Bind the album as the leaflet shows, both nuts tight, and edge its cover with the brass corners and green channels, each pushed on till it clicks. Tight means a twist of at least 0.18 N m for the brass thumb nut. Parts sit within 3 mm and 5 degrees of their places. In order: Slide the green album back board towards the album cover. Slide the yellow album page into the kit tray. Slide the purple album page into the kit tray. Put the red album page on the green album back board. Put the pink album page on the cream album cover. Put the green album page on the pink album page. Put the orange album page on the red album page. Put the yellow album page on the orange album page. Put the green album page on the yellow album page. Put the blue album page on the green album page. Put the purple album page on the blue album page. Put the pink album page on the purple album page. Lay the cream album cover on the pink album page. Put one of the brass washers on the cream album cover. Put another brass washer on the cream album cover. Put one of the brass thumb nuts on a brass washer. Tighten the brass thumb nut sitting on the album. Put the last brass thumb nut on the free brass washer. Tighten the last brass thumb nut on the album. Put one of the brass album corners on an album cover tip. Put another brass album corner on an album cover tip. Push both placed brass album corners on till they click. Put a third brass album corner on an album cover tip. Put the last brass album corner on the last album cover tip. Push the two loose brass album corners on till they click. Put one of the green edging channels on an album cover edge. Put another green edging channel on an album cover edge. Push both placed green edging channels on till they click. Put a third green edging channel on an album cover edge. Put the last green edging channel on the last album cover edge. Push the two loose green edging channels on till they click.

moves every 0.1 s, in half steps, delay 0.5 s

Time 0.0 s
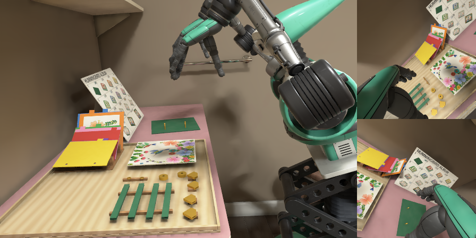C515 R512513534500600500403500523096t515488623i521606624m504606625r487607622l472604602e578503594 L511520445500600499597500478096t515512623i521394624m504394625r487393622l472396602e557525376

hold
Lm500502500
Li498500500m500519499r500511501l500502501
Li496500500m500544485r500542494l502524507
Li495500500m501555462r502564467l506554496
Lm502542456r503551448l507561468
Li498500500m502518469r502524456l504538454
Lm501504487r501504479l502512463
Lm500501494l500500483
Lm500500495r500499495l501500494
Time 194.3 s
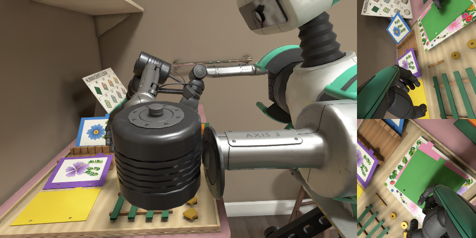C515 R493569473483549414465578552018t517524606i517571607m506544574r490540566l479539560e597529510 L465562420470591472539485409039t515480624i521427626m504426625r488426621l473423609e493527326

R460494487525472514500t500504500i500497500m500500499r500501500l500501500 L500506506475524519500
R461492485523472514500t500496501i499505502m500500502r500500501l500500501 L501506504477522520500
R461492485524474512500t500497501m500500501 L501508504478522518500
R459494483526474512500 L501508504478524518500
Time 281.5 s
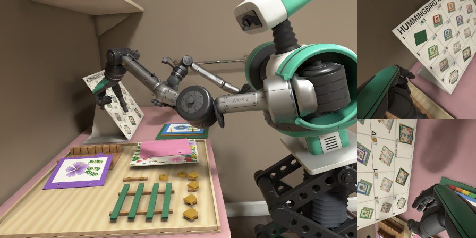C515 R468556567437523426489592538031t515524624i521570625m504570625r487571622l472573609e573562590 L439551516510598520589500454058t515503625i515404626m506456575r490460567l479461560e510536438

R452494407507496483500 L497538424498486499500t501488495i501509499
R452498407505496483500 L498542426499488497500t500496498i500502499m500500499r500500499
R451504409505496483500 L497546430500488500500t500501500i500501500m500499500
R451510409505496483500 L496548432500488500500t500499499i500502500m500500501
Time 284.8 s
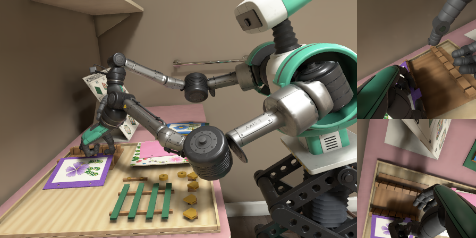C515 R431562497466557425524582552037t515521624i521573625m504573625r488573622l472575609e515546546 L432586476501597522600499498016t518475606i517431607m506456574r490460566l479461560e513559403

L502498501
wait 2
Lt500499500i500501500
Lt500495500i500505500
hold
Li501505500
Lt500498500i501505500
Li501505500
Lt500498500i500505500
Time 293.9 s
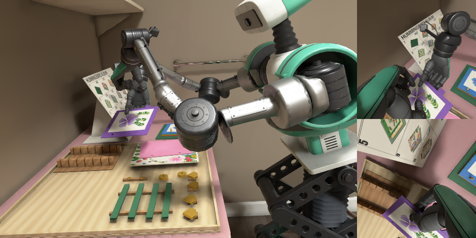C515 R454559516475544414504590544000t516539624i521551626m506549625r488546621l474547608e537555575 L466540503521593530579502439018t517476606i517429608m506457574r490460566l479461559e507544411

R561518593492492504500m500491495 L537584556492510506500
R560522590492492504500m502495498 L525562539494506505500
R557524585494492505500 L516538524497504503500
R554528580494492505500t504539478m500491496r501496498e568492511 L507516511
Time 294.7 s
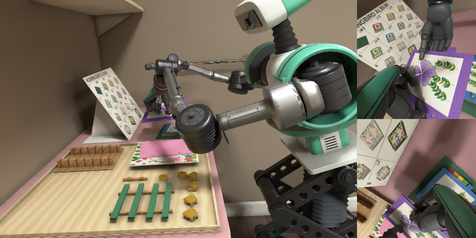C515 R480563556482532407493594534000t516540624i521551626m504549625r488546621l473547608e575548596 L483569528515598514568500426018t517476606i517429608m506457574r490460566l479461559e510552425

R519514525
hold
hold
hold
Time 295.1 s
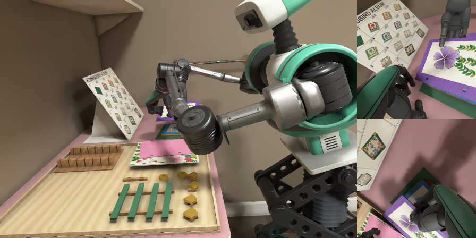C515 R491569571485528405489595530000t516539624i521551626m503548625r488546621l473547608e583554594 L484570529515598513567500426018t517476606i517429608m506457574r490460566l479461559e510553425

R500500500
hold
R497506489501500503500
R496514474505504504500
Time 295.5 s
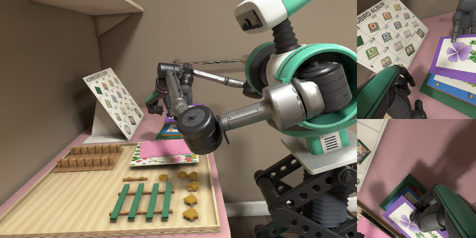C515 R496573579486526404487595528000t516539624i521551626m503548625r488546621l473547608e585557593 L484570529515598514567500426018t517476606i517429608m506457574r490460566l479461559e510552425

R494518465507506504500
R494518465506506506500
R496512478
R499504491
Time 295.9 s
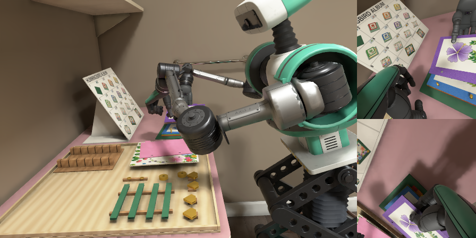C515 R496574579486526404487595528000t516539624i521551626m503548625r488546621l473547608e585557593 L484570529515598514567500426018t517476606i517429608m506457574r490460566l479461559e510552425

Rt502538478i497473485m502492495r500497498
hold
hold
R500500500
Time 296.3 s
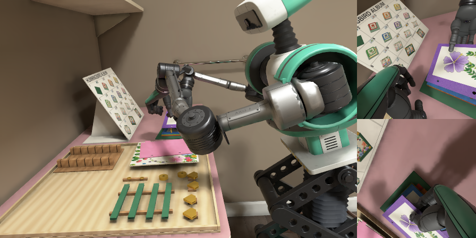C515 R494578572482530406484593533000t516539624i521551626m503548625r488546621l473547608e588562591 L484570529515598514567500426018t517476606i517429608m506457574r490460566l479461559e510552425

R500502500502502501500
R500506500
R500508500
R500510500
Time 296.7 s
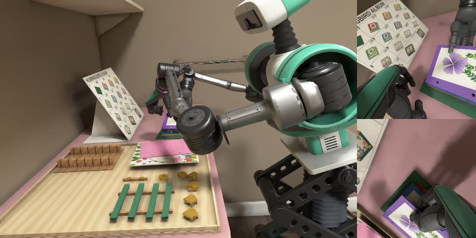C515 R494578572482530406485593533000t516539624i521551626m504549625r487546621l473547608e588562591 L484570529515598514567500426018t517476606i517429608m506457574r490460566l479461559e510552425

R500510500
hold
hold
hold
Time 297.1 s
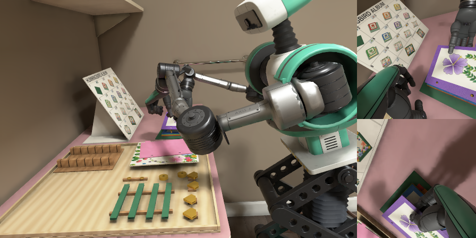C515 R494579572481531407485593534000t516539624i521551626m504549625r487547621l473547608e588562591 L484570529515598514567500426018t517476606i517429608m506457574r490460566l479461559e510552425

R502500501t500524489i498483492m501495497r501497499
Rt500504499i500497499m500499500r500499500
Rt500499500i500501500m500501500r500501500l500501500
Rt500499500i499501500m500501500r500502499l500502500
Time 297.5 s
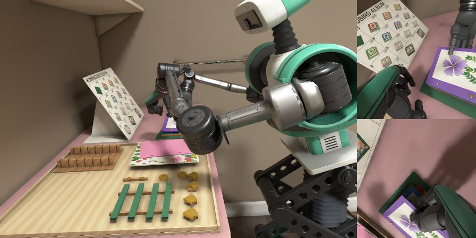C515 R494580572481531407485593534000t516539624i521551626m504549625r487547621l473547608e589563590 L484570529515598514567500426018t517476606i517429608m506457574r490460566l479461559e510552425

Rt500499500i499502500m500502500r500503500l500503500
Rt500499500i500502500m500503500r500503500l500503500
Rt499493500i500510500m500511501r500508500l499509500
Rt499492500i500511500m500511500r500513501l499511501
Rt499495500i500507500r500512501l500512501
Rt500499500i500502499l500508501
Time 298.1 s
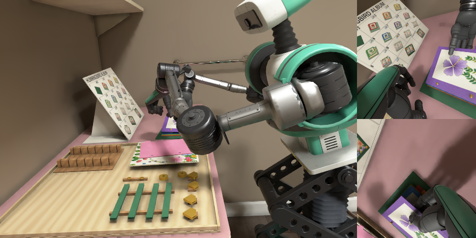C515 R494581572481531407485593534000t516537624i521553626m504550626r487548621l473549608e589563590 L484570529515598514567500426018t517476606i517429608m506457574r490460566l479461559e510552425

Rt500501500
Rl500502500
hold
hold
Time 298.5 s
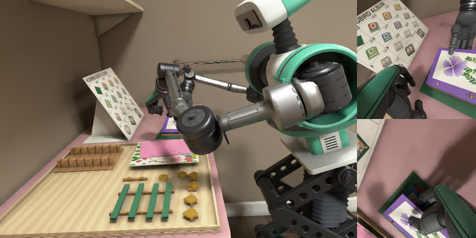C515 R494581572481531407485593534013t515532624i521561626m504559626r487556621l472557609e589563590 L484570529515598514567500426018t517476606i517429608m506457574r490460566l479461559e510552425

R501498503
R506498506
R512500514
R524500531
R533496542
R539490544
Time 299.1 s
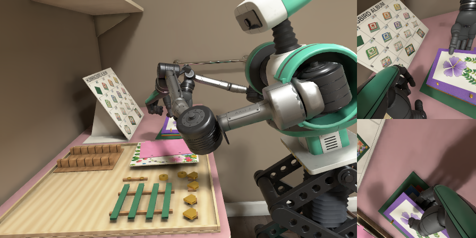C515 R494581572481531407485593534017t515531624i521563625m504562626r487563622l472565609e589563590 L484570529515598514567500426018t517476606i517429608m506457574r490460566l479461559e510552425

R538476533e521492500
R535452515e524474510
R527442502e519466514
R513464498500498500500e510478509
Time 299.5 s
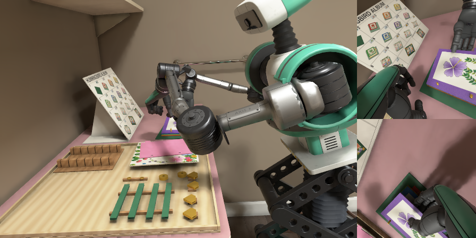C515 R498581577481531407485593534017t515531624i521563625m504562626r487563622l472565609e591564590 L484570529515598514567500426018t517476606i517429608m506457574r490460566l479461559e510552425

R503488499
hold
hold
B498500500
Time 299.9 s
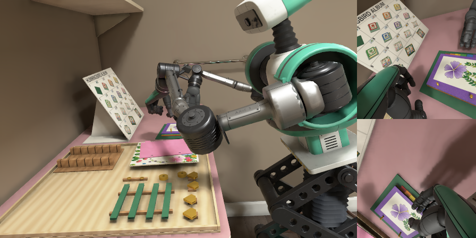C515 R506573582480531407485593534017t515531624i521563625m504562626r487563622l472565609e596560591 L484570529515598514567500426018t517476606i517429608m506457574r490460566l479461559e510553425

B489499500
B474499500
B460499500
B449498500
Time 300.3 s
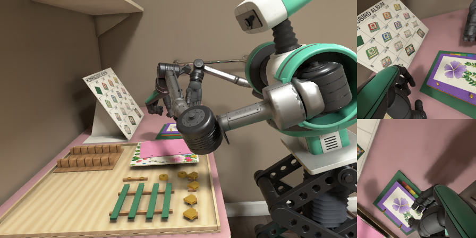C515 R507571582481531407484593534017t515531624i521563625m504562626r487563622l472565609e596559591 L484570529515598514567500426018t517476606i517429608m506457574r490460566l479461559e510552425

B444497500
B443498500
B447498500
B455498500
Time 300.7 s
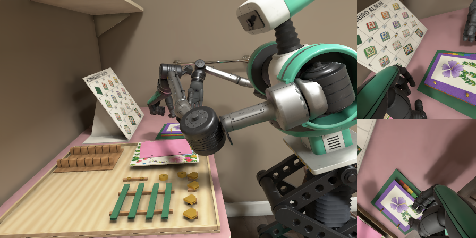C515 R513571582481531407485593534017t515531624i521563625m504562626r487563622l472565609e606559591 L490571529516598513567499426018t517476606i517429608m506457574r490460566l479461559e520552425

B467499500
B482500500
hold
L492504500501500498500
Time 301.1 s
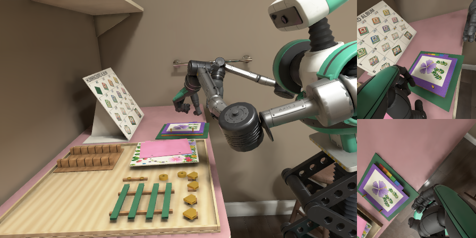C515 R538571582481531407484593534017t515531624i521563625m504562626r487563622l472565609e630559591 L515570529515598513567500426018t517476606i517429608m506457574r490460566l479461559e544552425

hold
hold
L504496499
hold
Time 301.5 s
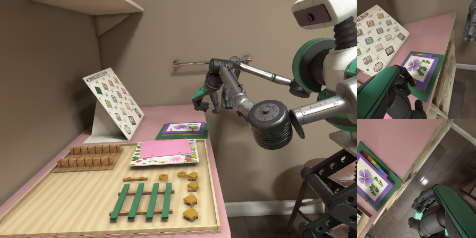C515 R550570582481530407484593534017t515531624i521563625m504562626r487563622l472565609e639559591 L527570529514598514567500426018t517476606i517429608m506457574r490460566l479461559e553552425

hold
Li500500501
Lt501503505i500496507m500500506r500500502
Lt501513514i500485515m499495524r499501515l501503507
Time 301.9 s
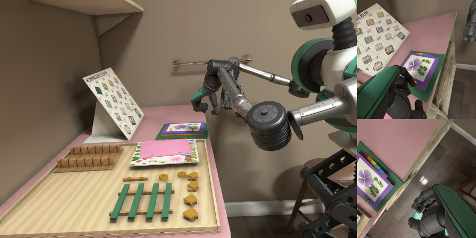C515 R549571582481531407484593534017t515531624i521563625m504562626r487563622l472565609e639559591 L526570529515598514567500426018t517476606i517429608m506457574r490460566l479461559e553553425

Lt501525517i501472515m498472544r497485543l501499528
Lt500531511i503474509m497449544r496452553l497473547
Lt498523504i504485503m497443526r498440538l492443538
Lt497511500i503495500m501467507r500449513l492443517
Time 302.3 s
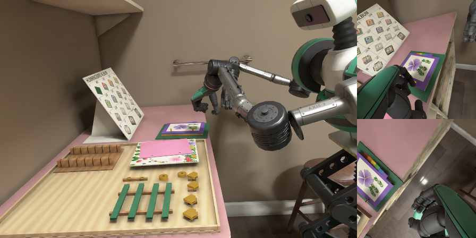C515 R549571582481531407484593534017t515531624i521563625m504562626r487563622l472565609e639559591 L526570529515598514567500426018t517476606i517429608m506457574r490460566l479461559e553553425

Lt498504499i502497499m501483499r501478500l497463497
Lr500489499l500483493
Ll500491496
Ll500496498
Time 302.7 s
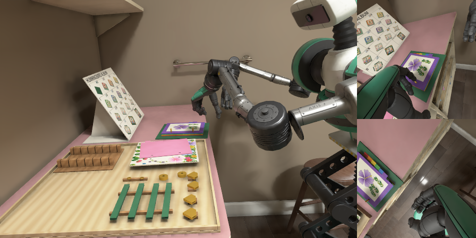C515 R549571582481531407484593534017t515531624i521563625m504562626r487563622l472565609e639559591 L526570529515598514567500426080t518505624i518399625m503421624r487433618l477450600e553553425

Rt500499500i500503501m500499499
Rt500489502i499514503m501491492r500495497l501499499 Ll500499500
Rt500473502i497529502m501481474r502481482l504487493
Rt500463499i495536498m502482459r503475462l507476477
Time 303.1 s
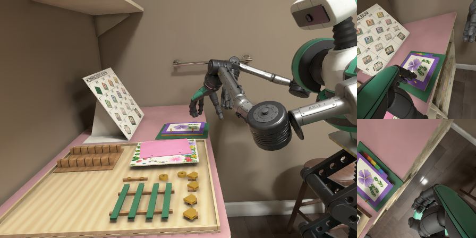C515 R549571582481531407484593534017t515531624i521563625m504562626r487563622l472565609e639559591 L526570529515598514567500426096t516511623i521399626m504395625r488397622l472401605e553553425

Rt500468497i495528496m501493463r502482455l506476460
Ri497515496m501499478r501495467l502489460
Rm501500492l500499475
Rm500500495r500501495l500501492
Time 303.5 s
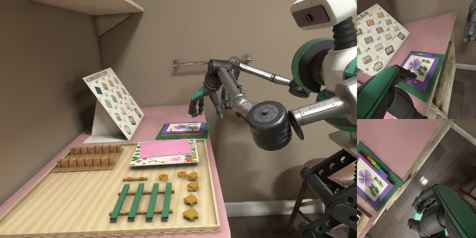C515 R549571582481531407484593534024t515525626i521572628m505557620r488560620l473564609e639559591 L526570529515598514567500426096t516512623i521399626m504394625r487394622l472396602e553553425

Rr500501496l500500497
Rr500501496
Rr500500498
Rr500501499
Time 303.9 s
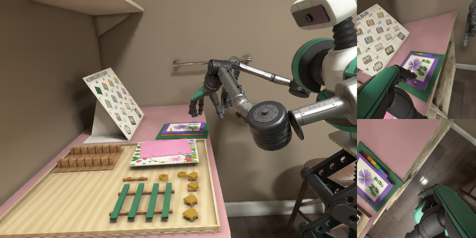C515 R549571582481531407484593534070t515489623i515605624m506543578r490539571l479539563e639559591 L526570529515598514567500426096t516512623i521399626m504394625r487394622l472397603e553553425

hold
hold
Rt500502501i500499500 L501498498497502501500t499498500i500498499m500501500l500501501
Rt500511502i500494502 L500492494491510510500t499489502i500503500m500507501r500506500l500505503
Rt500515501i499489501 L500486487482518517500t500484501i500508499m500512500r500511500l500509505
